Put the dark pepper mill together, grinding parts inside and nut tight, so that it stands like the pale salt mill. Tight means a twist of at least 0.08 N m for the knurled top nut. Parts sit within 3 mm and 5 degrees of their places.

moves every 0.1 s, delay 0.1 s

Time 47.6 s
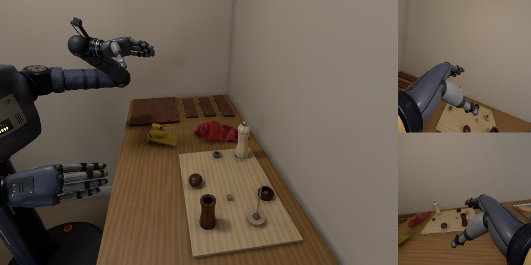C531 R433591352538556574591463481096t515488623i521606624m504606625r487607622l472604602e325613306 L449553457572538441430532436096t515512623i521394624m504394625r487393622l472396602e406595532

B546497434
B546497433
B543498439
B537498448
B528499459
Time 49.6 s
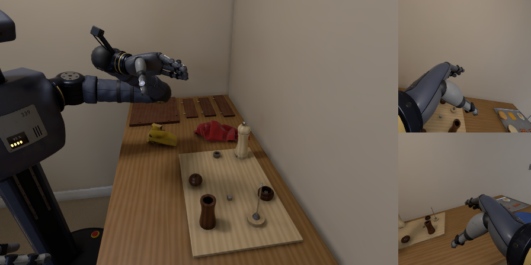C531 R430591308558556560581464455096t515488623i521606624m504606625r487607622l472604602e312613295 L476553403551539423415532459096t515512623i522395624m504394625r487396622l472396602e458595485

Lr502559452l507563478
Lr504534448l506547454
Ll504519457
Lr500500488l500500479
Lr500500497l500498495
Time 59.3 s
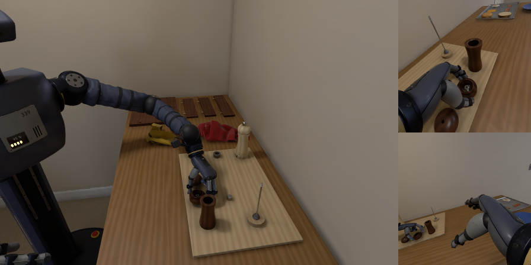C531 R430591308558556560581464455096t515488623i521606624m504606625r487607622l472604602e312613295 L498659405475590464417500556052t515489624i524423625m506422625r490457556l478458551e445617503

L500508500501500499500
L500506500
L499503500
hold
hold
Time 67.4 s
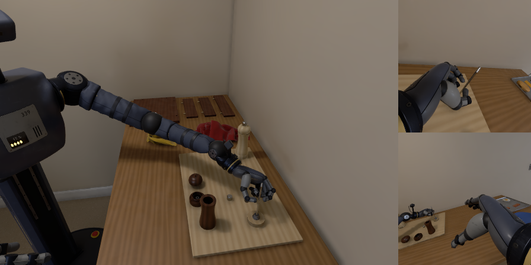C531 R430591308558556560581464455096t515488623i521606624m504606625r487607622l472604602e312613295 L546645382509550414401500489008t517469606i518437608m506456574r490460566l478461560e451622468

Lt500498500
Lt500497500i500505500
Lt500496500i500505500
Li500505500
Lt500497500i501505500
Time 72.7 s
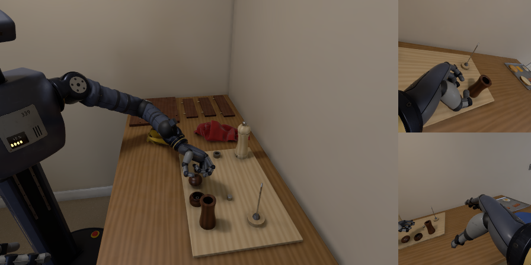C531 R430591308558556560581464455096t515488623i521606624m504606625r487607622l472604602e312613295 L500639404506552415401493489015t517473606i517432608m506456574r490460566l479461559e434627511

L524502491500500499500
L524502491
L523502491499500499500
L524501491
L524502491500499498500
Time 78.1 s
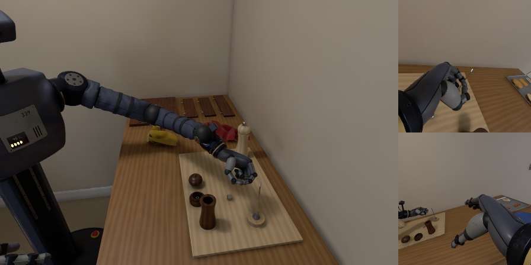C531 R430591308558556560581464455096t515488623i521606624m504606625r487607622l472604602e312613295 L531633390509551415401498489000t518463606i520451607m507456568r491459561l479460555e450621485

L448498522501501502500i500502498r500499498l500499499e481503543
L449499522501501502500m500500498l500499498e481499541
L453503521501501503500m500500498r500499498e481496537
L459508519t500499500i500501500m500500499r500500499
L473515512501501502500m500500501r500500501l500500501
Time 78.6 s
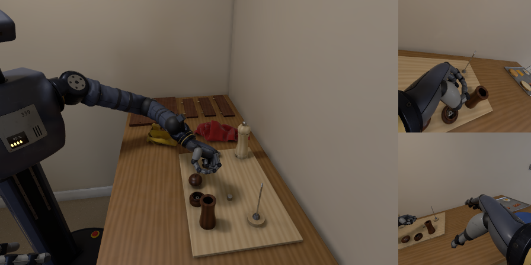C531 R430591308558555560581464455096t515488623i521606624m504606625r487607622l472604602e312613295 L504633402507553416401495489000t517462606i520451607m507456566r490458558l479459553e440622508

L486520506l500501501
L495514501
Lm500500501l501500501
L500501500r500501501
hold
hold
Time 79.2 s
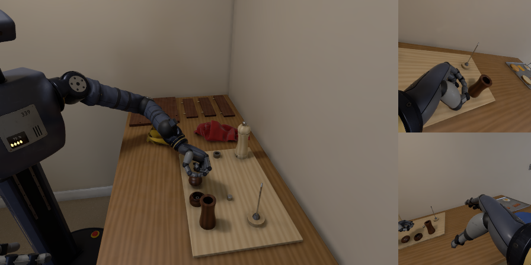C531 R430591308558556560581464455096t515488623i521606624m504606625r487607622l472604602e312613295 L498639404506554416401493489000t517462606i519450608m507456567r490459560l479459554e435623513

hold
Lt500500499i500499499m500500501
Lt500504501i499493500m500500502r500500502l500500502
Lt500509500i498485501m499499504r500501505l500500503
Lt500511502i498484501m499499504
Lm500500502
Lt500504500m500500502l500501501
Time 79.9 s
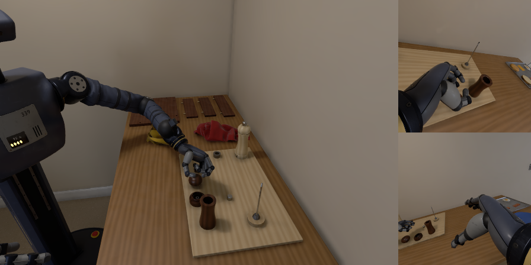C531 R430591308558556560581464455096t515488623i521606624m504606625r487607622l472604602e312613295 L498639404505554416401493489012t517472607i518435608m506455572r491460565l479459557e435623513

hold
Lm500501502l500501501
hold
Ll500501501
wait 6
L510501497500500499500
L519501493
L523502491499500499500
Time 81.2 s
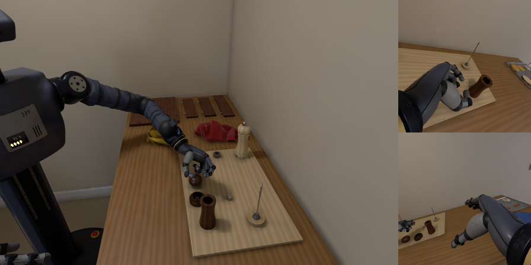C531 R430591308558556560581464455096t515488623i521606624m504606625r487607622l472604602e312613295 L500639404506554416401494489015t517474606i517432608m506457574r491460565l479461559e435624512

L524502491
L524502491499500499500
L524501491
L524502491500499499500
L524502491500499498500e510498483
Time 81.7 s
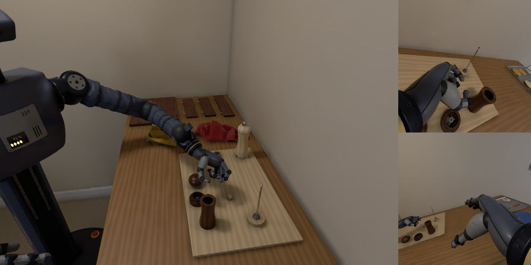C531 R430591308558556560581464455096t515488623i521606624m504606625r487607622l472604602e312613295 L514641398506553415401495490015t517474606i517432608m506457574r491460565l479461559e441625501

L524503491r500500501
L524502491499500499500
L523502491499500499500
L524501492
L524501491499499499500
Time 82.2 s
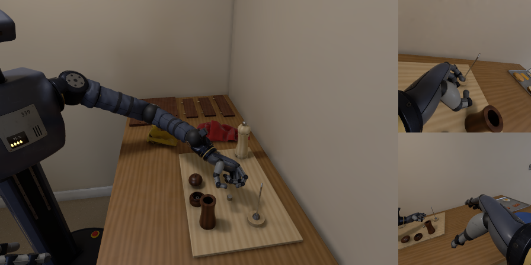C531 R430591308558556560581464455096t515488623i521606624m504606625r487607622l472604602e312613295 L526642394507552415401497490015t517474606i517432608m506457574r491460566l479461559e446624493

L524502491499499498500
L524503491
L524502491500500499500
L523502490
L522503490499500499500
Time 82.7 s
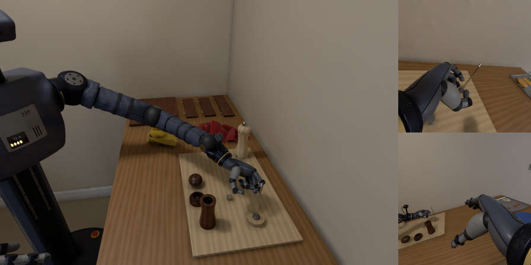C531 R430591308558556560581464455096t515488623i521606624m504606625r487607622l472604602e312613295 L539643388508551414401499490015t517474606i517432608m506457574r491460566l479461559e451621481

L516505488
L509506488500499499500
L503505492
hold
hold
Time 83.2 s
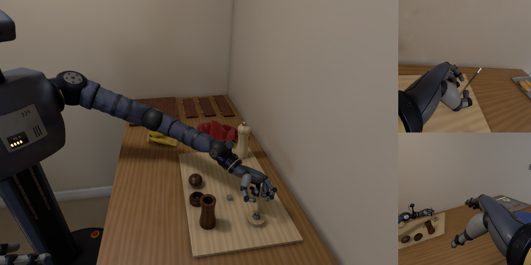C531 R430592308558556560581464455096t515488623i521606624m504606625r487607622l472604602e312613295 L546645383509550414401500490015t517474606i517432608m506457574r491460566l479461559e453618469

hold
L500500500
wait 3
Lt500495500i500505500
hold
Li501505500
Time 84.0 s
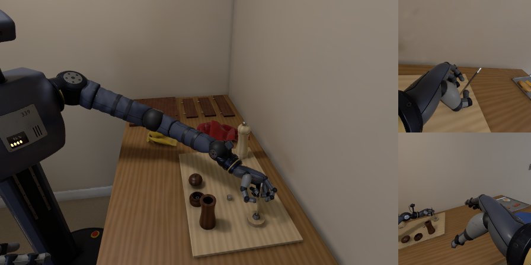C531 R430591308558556560581464455096t515488623i521606624m504606625r487607622l472604602e312613295 L546645383509550414401500489013t517473606i517433608m506457574r491460566l479461559e453618469

Li501506500
Lt500499500
Lt500498500i500506500
Lt500497500i500506500
Lt500497500i500506500
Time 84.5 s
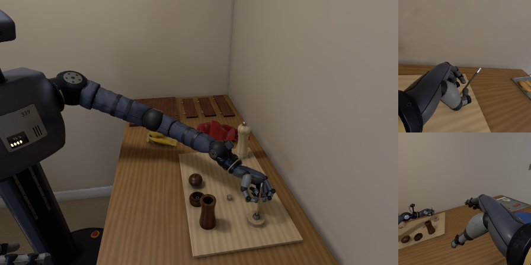C531 R430591308558556560581464455096t515488623i521606624m504606625r487607622l472604602e312613295 L546645383509550414401500489003t517468607i518442608m506457574r491460566l479461559e453618469

Lt500496500i501506499
hold
Lt500497500
Lt500500499
Lt501498498i501503498m500500498r500499498l500499499
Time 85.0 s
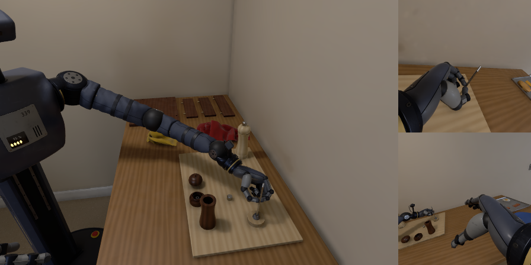C531 R430591308558556560581464455096t515488623i521606624m504606625r487607622l472604602e312613295 L546645383509550414401500489000t517464607i519448608m506457574r491460566l479461559e453618469

Lm500500497r500500497l501500497
L500495500t501496498i501504498m500500497
L500488500i500504498m500500497r500500497l501499497
L500482500m500500497r500500497l500500498
L500481501m500500497l500500498e504491506
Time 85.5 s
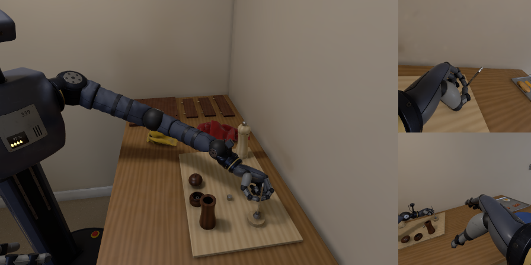C531 R430591308558556560581464455096t515488623i521606624m504606625r487607622l472604602e312613295 L547642383509550414401500489000t518464606i519449608m506457570r491460562l479460556e453617470

L500485500m500500497r499500497l500500498
L500493500i501504498m500500497
Lt500495498m500499498
Lm500499498r500499498l500499499
hold
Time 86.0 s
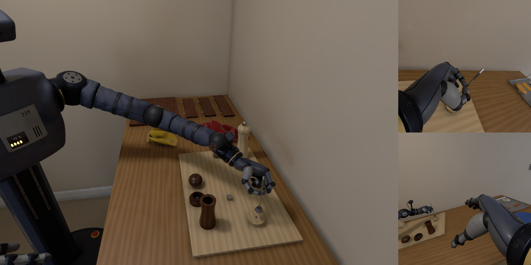C531 R430591308558556560581464455096t515488623i521606624m504606625r487607622l472604602e312613295 L547637383509550414401500489000t518464606i520449608m507456566r490460559l479460554e454615471

hold
L493492503
L486486506r500498499l500499499
L474488512499500501500
L462495517
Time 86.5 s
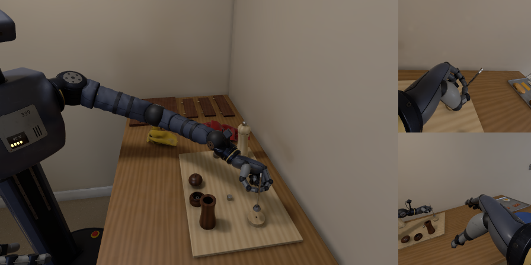C531 R430592308558556560581464455096t515488623i521606624m504606625r487607622l472604602e312613295 L544635384510550414401500489000t517464607i520449608m507456565r490459558l478459553e454616475

L457498520499500501500
L456498520499501501500
L455499519499501502500e483505540
L455499519e483501538
L455499519e482500536
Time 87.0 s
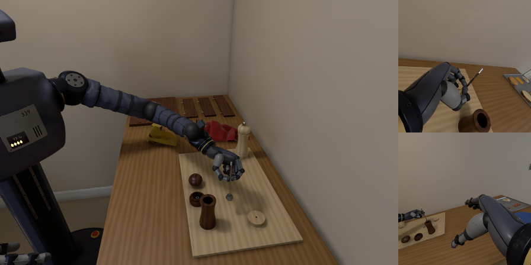C531 R430591308558556560581464455096t515488623i521606624m504606625r487607622l472604602e312613295 L522633394509549413401498489000t517464607i520449608m507456565r490457557l478458552e446622497

L456500519499501502500e481499534
L460506517e482499529
L468512513e483500523
L480517508
L491517504
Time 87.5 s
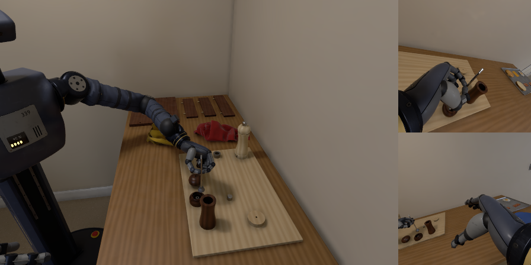C531 R430591308558555560581464455096t515488623i521606624m504606625r487607622l472604602e312613295 L500635403508548413401496489000t517464607i520449608m507456565r490457557l478458552e436622514

L497512501
hold
hold
hold
hold
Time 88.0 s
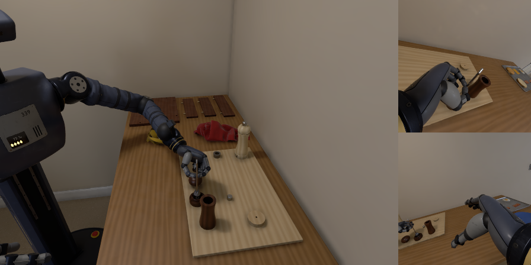C531 R430591308558556560581464455096t515488623i521606624m504606625r487607622l472604602e312613295 L498640404507548413401496489000t517464607i520449608m507456565r490457557l478458552e433624515

L500505500
L501510500
L500513500
L500512501
L500507501
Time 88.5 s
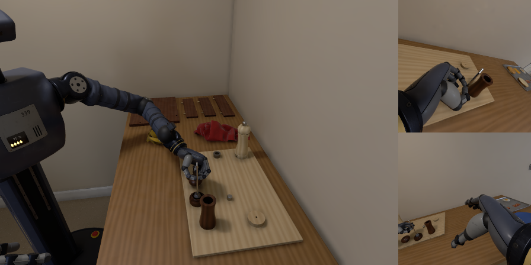C531 R430591308558556560581464455096t515488623i521606624m504606625r487607622l472604602e312613295 L498644404507548413401496489000t517464607i520449608m507456565r490457557l478458552e432626515

L500502500
hold
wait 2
Lt501498499i500502499
Lt499500500i500501500
Lt500502500i500498500
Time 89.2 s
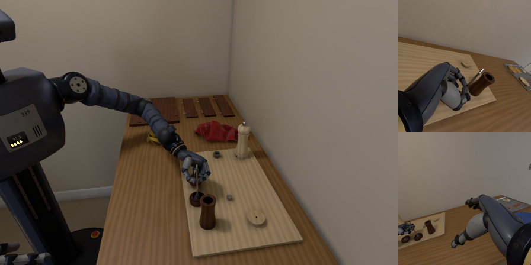C531 R430591308558556560581464455096t515488623i521606624m504606625r487607622l472604602e312613295 L498645405507548413401496489000t518464607i520449608m507456565r490457557l478458552e432626515

Lt500503500i500497500
Lt500505500i499493500m500500501r500500501l500500501
Lt499511501i498484500m500501505r500500503l500500503
Lt498518502i497478500m500501507r500500504l501502505
Li497481499m500500506r500502506l500501503
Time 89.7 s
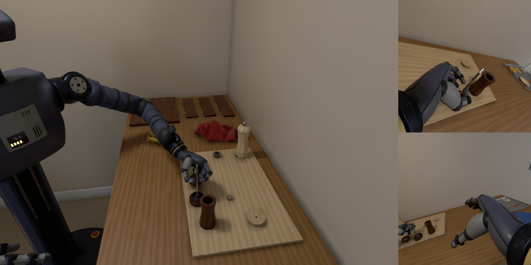C531 R430591308558556560581464455096t515488623i521606624m504606625r487607622l472604602e312613295 L498645404507548413401496489011t517472607i518438608m507456568r490458559l478459554e432626515

Lt499508499m500500505
Lr500500502l500500502
Lt500500499i500499500r500500502
hold
L500497506l500500501
L499492517501499500500r500501501
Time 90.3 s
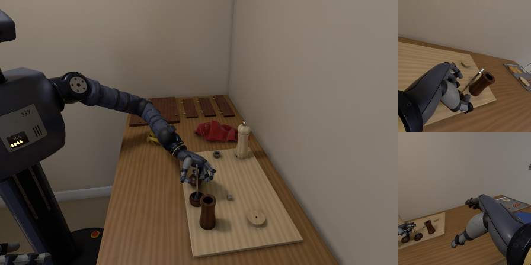C531 R430591308558556560581464455096t515488623i521606624m504606625r487607622l472604602e312613295 L498645405507548413401496489029t515484607i516423607m507457574r490459565l478460558e432625516

L500489530503498500500
L503490539505496501500
L507496544508494503500l501501501e495463527
L510502546511491504500
L513506547514489505500
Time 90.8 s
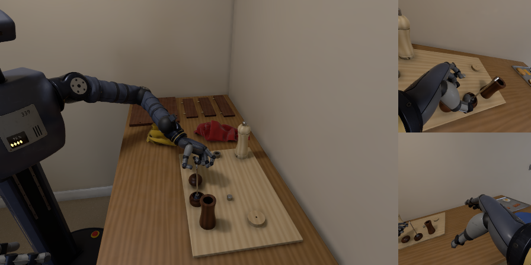C531 R430591308558556560581464455096t515488623i521606624m504606625r487607622l472604602e312613295 L499642421512555417402495483029t515484607i516423607m507457574r490460566l478460559e429613526

L514509548515489505500
L514508548515489504500
L514508548515489505500
L515509547514489505500
L515509547514488505500
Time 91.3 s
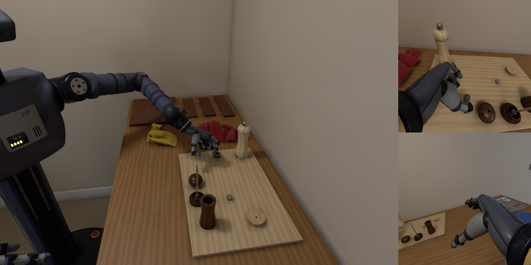C531 R430591308558555560581464455096t515488623i521606624m504606625r487607622l472604602e312613295 L508647451522578441409494459029t515484607i516423607m507457574r490460566l479461559e427598534

L514510546515488505500
L515511544515489504500
L513515533512491503500
L511520517507495502500
L508518504503498501500
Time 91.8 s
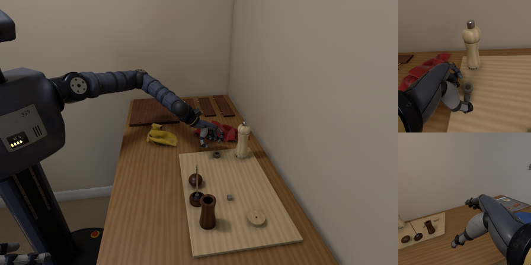C531 R430591308558556560581464455096t515488623i521606624m504606625r487607622l472604602e312613295 L515653472524590464418499443029t515484607i516423607m507457574r490460566l479461559e427598533

L503509500
hold
hold
hold
hold
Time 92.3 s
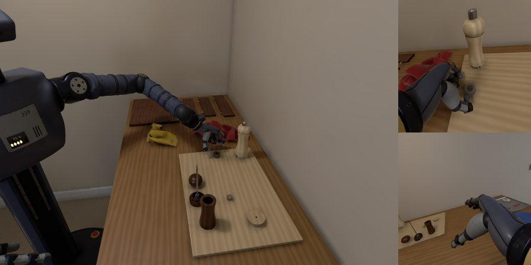C531 R430591308558556560581464455096t515488623i521606624m504606625r487607622l472604602e312613295 L517658474524591467419500441029t515484607i516423607m507457574r490460566l479461559e428602532

L503508496
L504516493
L505519493
L505516495e504512492
L502509497e503506495
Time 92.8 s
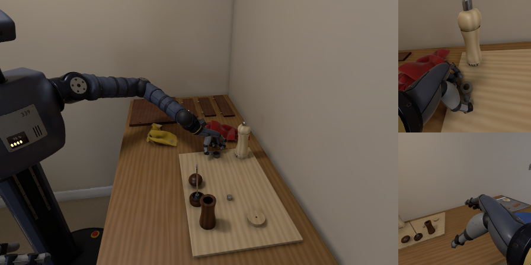C531 R430591308558556560581464455096t515488623i521606624m504606625r487607622l472604602e312613295 L519663471524591467419500441029t515484607i516423607m507457574r490460566l479461559e429607529

Le502501498
hold
hold
L500500500
hold
hold
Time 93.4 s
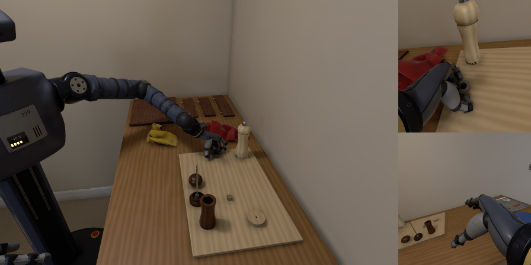C531 R430591308558556560581464455096t515488623i521606624m504606625r487607622l472604602e312613295 L519666471524591467419500441029t515484607i516423607m507457574r490460566l479461559e430608528

Lt501495499i500504500
Lt501494499i500505500
hold
Lt501497500i501505500
Li501505500
Li500505500
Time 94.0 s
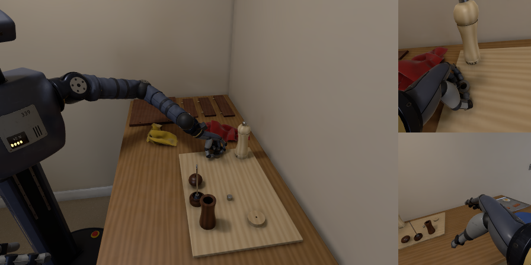C531 R430591308558556560581464455096t515488623i521606624m504606625r487607622l472604602e312613295 L519666471524591467419500441020t517478606i517429607m507457574r490460566l479461559e430608528

Lt499504500i500505500
Lt500501500i500501500
Lt500497499i500502499m500500499r500500499l500500499
Lt500494499i500503498m500500497r500500497l500500497
L500498500l501500497
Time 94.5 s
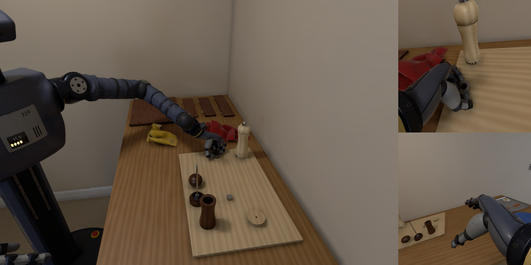C531 R430591308558556560581464455096t515488623i521606624m504606625r487607622l472604602e312613295 L519666471524591467419500441017t517477606i517433607m507457573r490460565l479461558e430608528

L500487498t501495499i501505498m500500497r500500497
L498474494500502500500m500500497r500500497l501499498
L495467485501507500500m500500497l500500498
L492465474500512500500t500496499i501505499m500500497r500500497l500500498
L489469465500516500500m500500497r500500497l500500498
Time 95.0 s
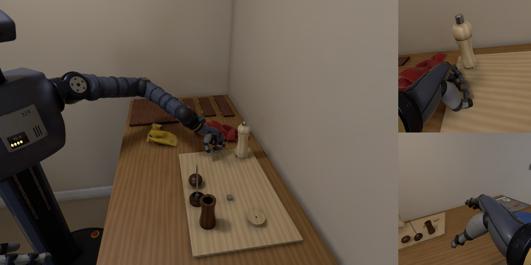C531 R430591308558556560581464455096t515488623i521606624m504606625r487607622l472604602e312613295 L518655466522591466415500447016t518476607i517433607m507457568r491460561l479460555e431605529

L487474460500518500500
L487476458500519500500i501506498m500500497r500499498l500499498
L487476457500520500500
L487476457500520501500
L487476457499519501500i500505498m500499498r499499499l500499499e514503484
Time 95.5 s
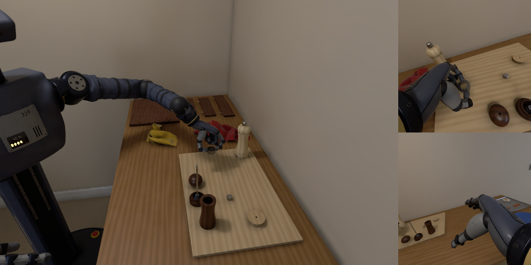C531 R430591308558556560581464455096t515488623i521606624m504606625r487607622l472604602e312613295 L509639441507592460401500483016t517476607i518433608m507457564r491459558l479460552e436607523

L487476457499519500500
L487476458500519500500
L487476458500519500500i501505498m500499500r500499499
L487476457499519500500
L486476458499519500500
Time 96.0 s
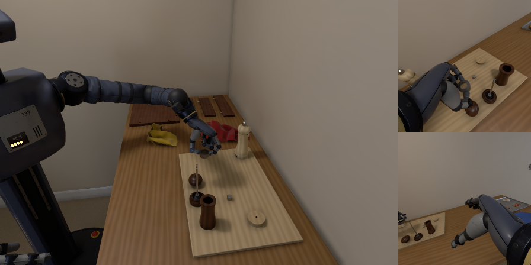C531 R430591308558556560581464455096t515488623i521606624m504606625r487607622l472604602e312613295 L502626418492591460402500519017t517476607i517433608m507455563r490458557l478459551e445609510

L487479460500518500500
L490488469500514500500t499496498r500499499
L494498479499509500500
L497502491499505500500
L499501498
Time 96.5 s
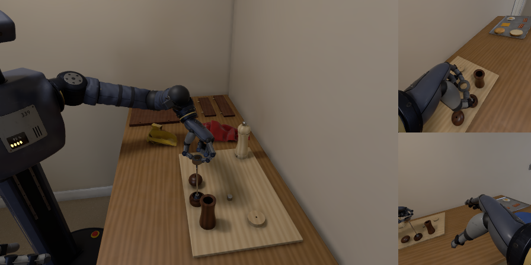C531 R430592308558556560581464455096t515488623i521606624m504606625r487607622l472604602e312613295 L497621403483591463409500541017t517475607i517432608m507455563r490457556l478459551e450610499

hold
hold
hold
L500509500
L500520501
L500530501
